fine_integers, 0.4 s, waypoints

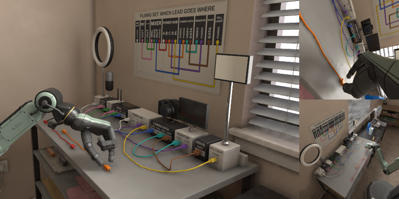R 569 -228 836, 16 -54 -83, 98 18 7, 6, tips 20 38 148, 21 75 150, 8 52 89, -13 49 79. Base. Camera 332 -1006 1217, 44 87 -22, 89 -45 3
56909,-22850,83551,16882,19845,-4414,616,1954,3806,14833,2086,7464,14990,755,5200,8939,-1325,4873,7928,0,0,0

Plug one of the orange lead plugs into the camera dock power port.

56923,-22993,81852,16874,19831,-4427,549,1952,3779,14827,2050,7449,14980,743,5210,8913,-1327,4873,7939,14,0,2
